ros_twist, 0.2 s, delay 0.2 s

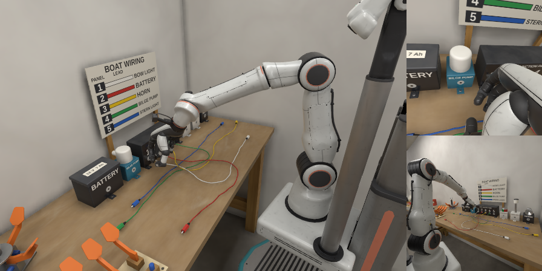R 579 317 904, -3 40 -92, 95 -28 -16, 15, tips 24 41 155, 24 93 157, 9 62 105, -14 57 94, -31 56 85. Base. Camera -109 814 1459, 58 -67 -46, -77 -64 -3

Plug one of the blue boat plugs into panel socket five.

twist: {linear: {x: -0.069, y: 0.176, z: -0.086}, angular: {x: -0.04, y: -0.13, z: 0.57}}
gripper: {position: 0.015}
thumb: {thumb_x: 0.000, thumb_y: 0.000, thumb_z: 0.000}
index: {index_x: 0.000, index_y: 0.000, index_z: 0.000}
middle: {middle_x: 0.000, middle_y: 0.000, middle_z: 0.000}
ring: {ring_x: 0.000, ring_y: 0.000, ring_z: 0.000}
little: {little_x: 0.000, little_y: 0.000, little_z: 0.000}
cmd_vel: {linear: {x: 0.000, y: 0.000}, angular: {z: 0.00}}
